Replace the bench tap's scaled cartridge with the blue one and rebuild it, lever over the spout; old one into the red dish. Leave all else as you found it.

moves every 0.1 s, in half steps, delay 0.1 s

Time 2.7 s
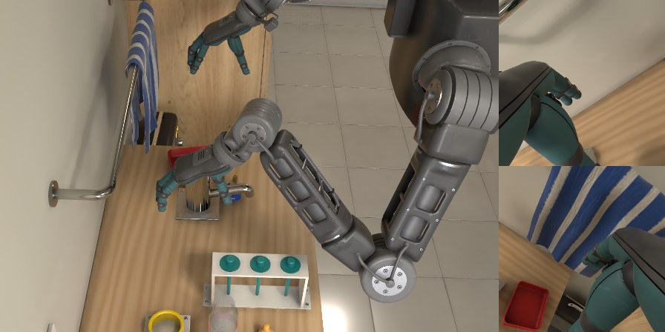C543 R492718560500600500400500499096t515488623i521606624m504606625r487607622e543705641 L484727466500600500600500502096t515512623i521394624m504394625r487393622e572737438

hold
R500496500 L500496500
R500484500e500484500 L500484500e500484500
R500468500e500466500 L500468500e502466500
R500454500e500454500 L500454500e500454500
R500446500e496454499 L500446500e494454499
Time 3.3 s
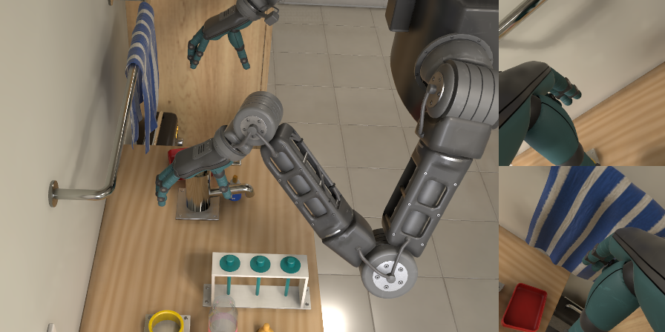C543 R492712560500600500400500499096t515488623i521606624m504606625r487607622e543699641 L484721466500600500600500502096t515512623i521394624m504394625r487393622e571732438

R500446500e495454497 L500446500e492454500
R500454500e498456499 L500454500e498456500
R500460500e502458500 L500460500e502458501
R500460500e502458500 L500460500e502458501
R500456500e500456500 L498456500e500456500
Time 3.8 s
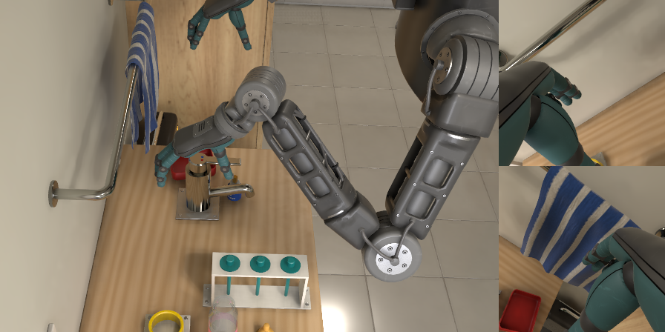C543 R491700560500600500400500499096t515488623i521606624m504606625r487607622e542688640 L484709466500600500600500502096t515512623i521394624m504394625r487393622e570720438

R500456500e500456500 L500456500e500456500
R500460500e502456501 L500460500e502456500
R500472500e505460503 L500470500e510460500
R500486500 Le508476500
hold
